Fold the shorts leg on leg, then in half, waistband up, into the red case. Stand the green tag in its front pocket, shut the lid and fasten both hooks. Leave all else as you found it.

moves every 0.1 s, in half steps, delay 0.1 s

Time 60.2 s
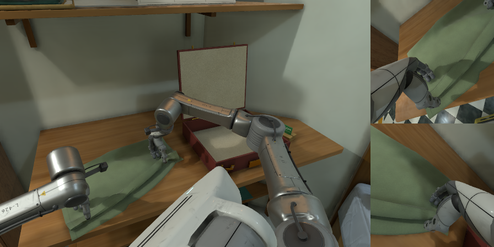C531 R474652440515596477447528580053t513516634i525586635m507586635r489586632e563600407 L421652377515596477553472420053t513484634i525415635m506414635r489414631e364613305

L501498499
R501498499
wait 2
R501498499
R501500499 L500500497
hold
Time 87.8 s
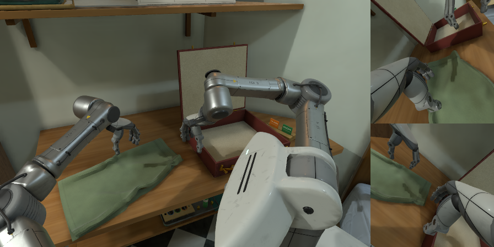C531 R505624426500600500451500587069t512509634i525593636m507594636r489594631e602578428 L443634434500600500441500419069t512492634i525406635m506407635r489406632e408602332

hold
hold
B501502496
B503506484
L500498497 B507512468
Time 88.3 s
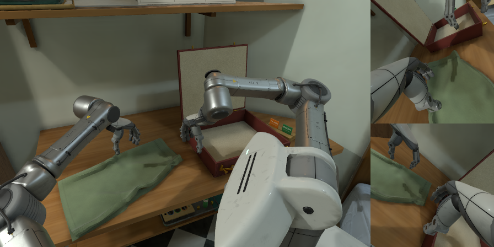C531 R506624426500600500452500588069t512509634i525593636m507594636r489594631e603578426 L444634435500600500440500420069t512492634i525406635m506407635r489406632e407602334

R499498499 B511518453
B513523442
L500498497 B514525436
B515525434
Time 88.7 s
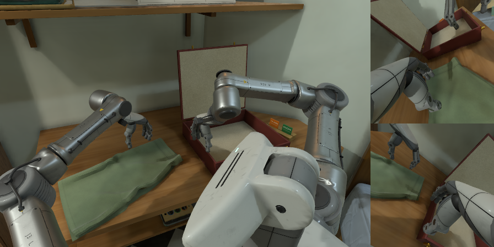C531 R516624428500600500463500593069t512509634i525593636m507594636r489594631e611578417 L456634445500600500431500428069t512492634i525406635m506407635r489406632e406602348

B514523438
B512520447
B509515460
B505509476
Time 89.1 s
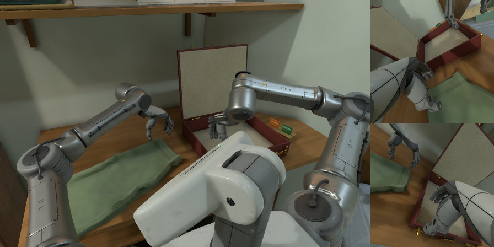C531 R531624428500600500481500598069t512509634i525593636m507594636r489594631e623578399 L475634456500600500418500442069t512492634i525406635m506407635r489406632e409602370

hold
hold
hold
hold
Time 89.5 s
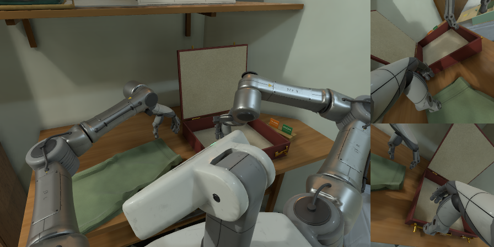C531 R534623428500600500485500599069t512509634i525593636m507594636r489594631e625578395 L480633458500600500416500446069t512492634i525406635m506407635r489406632e410602375

hold
hold
hold
L500506497
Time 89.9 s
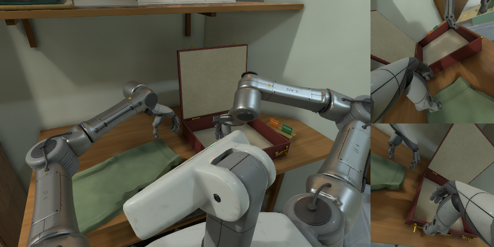C531 R534624428500600500485500599069t512509634i525593636m507594636r489594631e625578395 L480633458500600500416500446069t512492634i525406635m506407635r489406632e410602375

L500514497
L501524496
L502530494499500501500
L504538496
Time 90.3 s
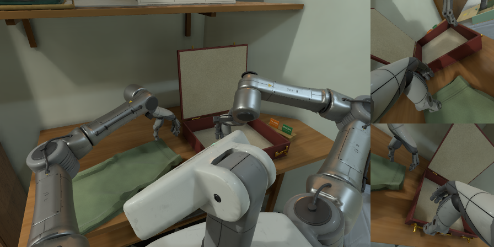C531 R534624428500600500485500599069t512509634i525593636m507594636r489594631e625578395 L480638458500600500416500446069t512492634i525406635m506407635r489406632e409604375

L504540496
L503542497499500501500
L501540496
L501538496
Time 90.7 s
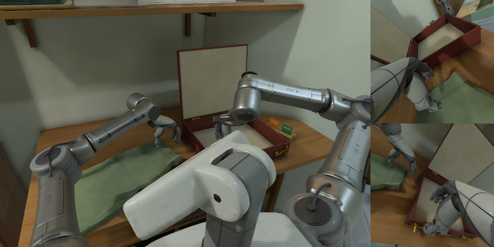C531 R534624428500600500485500599069t512509634i525593636m507594636r489594631e625578395 L481647457498600499416498446069t512492634i525406635m506407635r489406632e410609375

L501534496
L503526497
L503516497
L500508497499498501500
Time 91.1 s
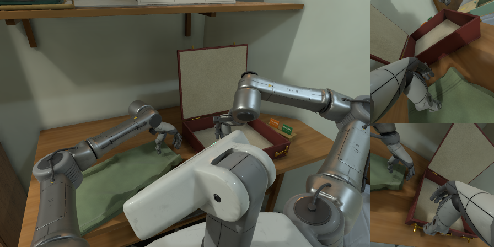C531 R534624428500600500485500599069t512509634i525593636m507594636r489594631e625578395 L482654457498600499416498446069t512492634i525406635m506407635r489406632e410614375

hold
hold
hold
L500502497
L500508497
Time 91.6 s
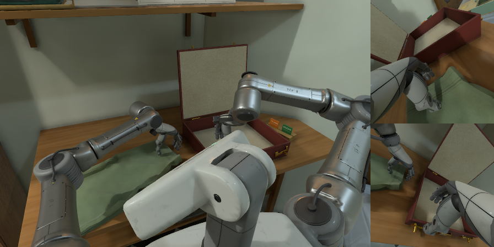C531 R534624428500600500485500599069t512509634i525593636m507594636r489594631e625578395 L482655457498600498417497445069t512492634i525406635m506407635r489406632e410614375

L500508497
L497504497
L498502496
L500502497
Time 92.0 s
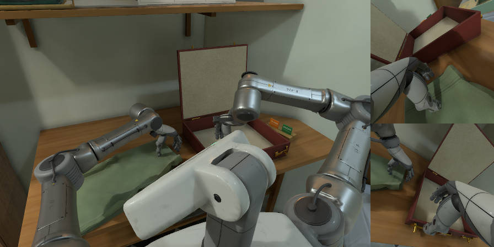C531 R534624428500600500485500599069t512509634i525593636m507594636r489594631e625578395 L482657457498600498417497445069t512492634i525406635m506407635r489406632e410615375

L500502497
L500502497
L497502497
L497502497
L499504499
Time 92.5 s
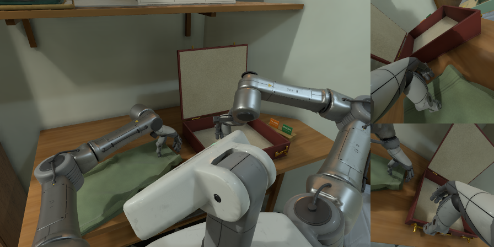C531 R534623428500600500485500599069t512509634i525593636m507594636r489594631e625578395 L482658457498600498417497445069t512492634i525406635m506406635r489406632e410615374

hold
L498506496m500499500
hold
L497506497500500500500
Lt500501500
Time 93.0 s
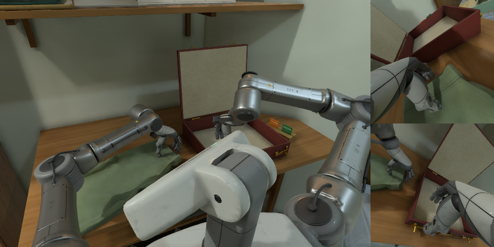C531 R534623428500600500485500599069t512509634i525593636m507594636r489594631e625578395 L482658457498600499417497445069t512492634i525406635m507406635r489406632e410615374

hold
hold
Lm500499501
L499508499500502497500
hold
L498506496
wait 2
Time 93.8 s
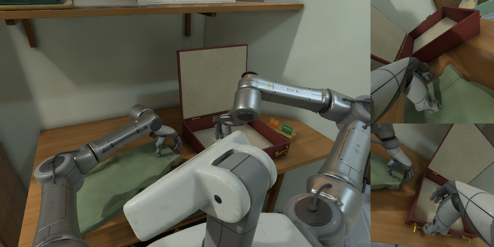C531 R534624428500600500485500599069t512509634i525593636m507594636r489594631e625578395 L482658457498600499416498446069t512492634i525406635m506407635r489406632e410616374

L497506497t500498500i500501500m501500500r500503500
L496506496t500492500i499504500m500502500r500506500
L494506495t501484499i499509500m500505499
L494506495t502473497i499515499m500509499r500504500
L497506495t502471496i499515499m500510499r500504500
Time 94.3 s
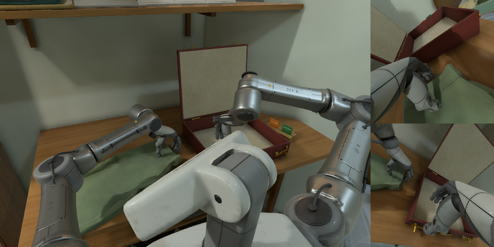C531 R534623428500600500485500599069t512509634i525593636m507594636r489594631e625578395 L481658457498600499416498446063t512488634i524411635m506409635r489411632e410616374

L498506496t501481497i500509499m500508500r500506500
L498504496t499492498i500504499
L497504495t498503501i501498500m500500501r500501500
L495504493t498510502i501494501m500498501
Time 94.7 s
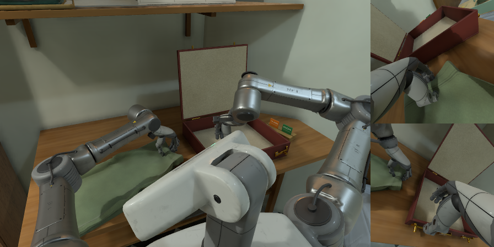C531 R534623428500600500485500599069t512509634i525593636m507594636r489594631e625578395 L480658456498600498416498446031t516469632i524423634m506419635r489417632e409616374

L495504493t498513502i501494501
L494504495t498512502i500498501m500501500r500501500
L494506495t498511502
L491506495t499504501i500503500m500504500r500503500
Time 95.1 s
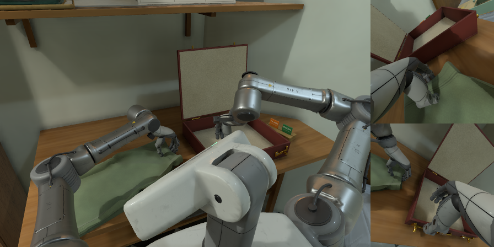C531 R534623428500600500485500599069t512509634i525593636m507594636r489594631e625578395 L480658456498600499416498446042t514475633i525418635m506417635r489417632e408616373

L491508495t500496500i500504499m500502500r500506500
L491508495t501485497i499509498m500504499r500506500
L493506493t502475494i499514497m500507498
L494506495500500500500t503468488i499519495m500510497r500503500
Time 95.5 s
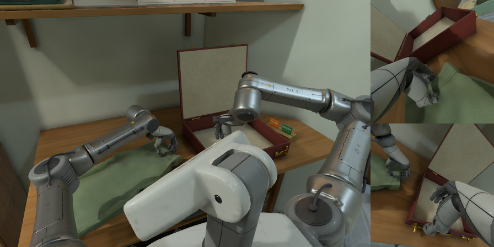C531 R534623428500600500485500599069t512509634i525593636m507594636r489594631e625578395 L479658455498600499416498446034t515472633i524422635m506420635r489422632e407616373

L497504495t502475491i499515496m500509498r500504500
L497504495t500486495i499509498m500508499r500506500
L497502495t499494498i499506499m500504500r500505500
L495504493t499494499i500506499m500503500r500505500
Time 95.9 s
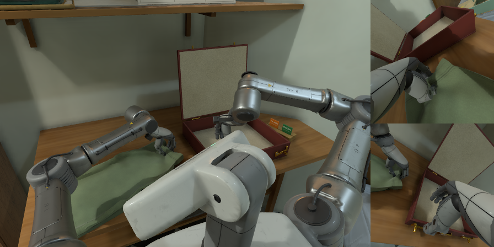C531 R534623428500600500485500599069t512509634i525593636m507594636r489594631e625578395 L478658454498600499416498446004t518453629i524434633m506431633r489428632e406616372

L494506495499500501500t499498500i500505500m500502500r500505500
L494506495t499498500
L494506495t499498500m500503500r500503499
L491506495499498501500t500490496i499509497m500505499r500503499
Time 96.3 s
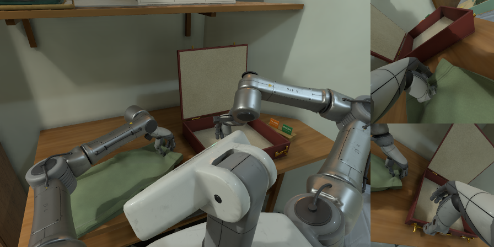C531 R534623428500600500485500599069t512509634i525593636m507594636r489594631e625578395 L478658454498600499416497446005t518453630i524434634m506431634r489432632e406616372

L491508495t500490496i499510497
L493506493499500501500t501480491i498516495m500508498
L493506493t501479490i498516494m500508497r500502500
L491506495499500501500t502476488i498519493m499509497r500503500
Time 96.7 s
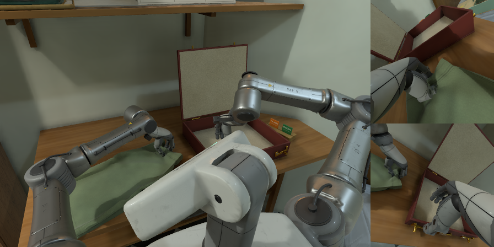C531 R534623428500600500485500599069t512509634i525593636m507594636r489594631e625578395 L477658453497600498416497446002t518452630i524434634m507434634r489434631e405616372

L491508495497500503500t502475487i498520492m499510496
L491508495t502475487r500503499
L493506493t502475486i498521492m500510496r500503499
L493506493497500503500t502475486
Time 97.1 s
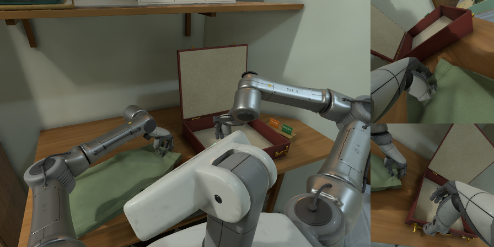C531 R534623428500600500485500599069t512509634i525593636m507594636r489594631e625578395 L476658453496600497416495446001t519452630i524434634m506434634r489435632e405616371

L491506495t502475486i498522492r500503500
Lt502474486
L494508495t503474486m499510496
Lt503473486i498522491m499511496r500503499
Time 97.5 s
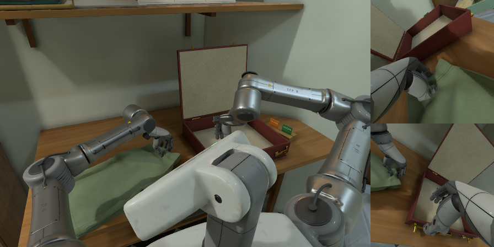C531 R534623428500600500485500599069t512509634i525593636m507594636r489594631e625578395 L475657453495600496416494446001t519452630i524434635m506435634r489436632e405615371

L496508496t503473486
Lt503473485i498523491
Lt503473485
Lt503473485
Lt503473485r500503500
Lt503473485
Lt503473485
Lt503473485
Lt503473485
Lt503473485
L499498499500500500500t503473485
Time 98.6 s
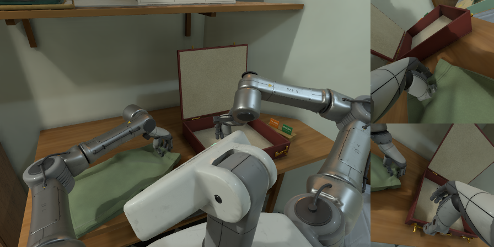C531 R534623428500600500485500599069t512509634i525593636m507594636r489594631e625578395 L475657452495600496416494446001t518452631i523434635m506436635r489438632e405615371

L497496497t503473485
L496496496501498499500t503472484i498524490m500511495
L494486495t503472484
L494474495503498497500t503472484
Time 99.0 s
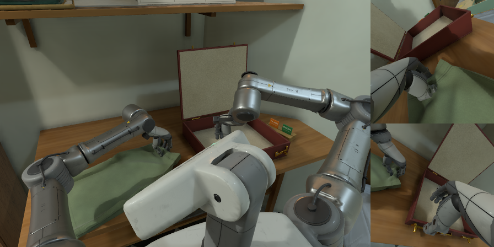C531 R534624428500600500485500599069t512509634i525593636m507594636r489594631e625578395 L475657452496600497416495446000t518452631i520434635m505437635r489439632e404615371

L496466496504498496500t503472485
L494464495504498496500t503472485
L493464493505500494500t503472485
L491464492505500494500t503472484
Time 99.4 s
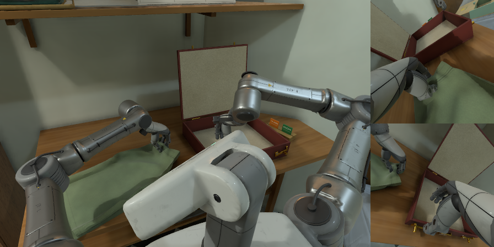C531 R534623428500600500485500599069t512509634i525593636m507594636r489594631e625578395 L474650452499600500417499445000t519451631i519434635m505437634r489440632e402613370

L490464491502500494500t503472484
L490464491502500494500t503472484
L487466488502500494500t503472484
L484466488502498494500t503472484
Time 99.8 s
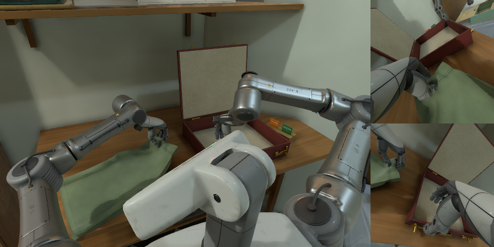C531 R534623428500600500485500599069t512509634i525593636m507594636r489594631e625578395 L472642451503600502417504445000t519451631i519434635m505437634r489440632e398611368

L484468488504498496500t503472484
L485472487504500496500t503472484
L487478488t503472484
L491484492501500496500t503472484
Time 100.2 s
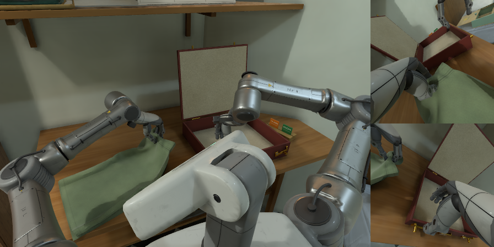C531 R534623428500600500485500599069t512509634i525593636m507594636r489594631e625578395 L469636448507600505417509445000t519451631i519433635m505437634r489440632e394610365

Lt503472484
L497496497t503472484
Lt503472484
Lt503472484
Lt503472484
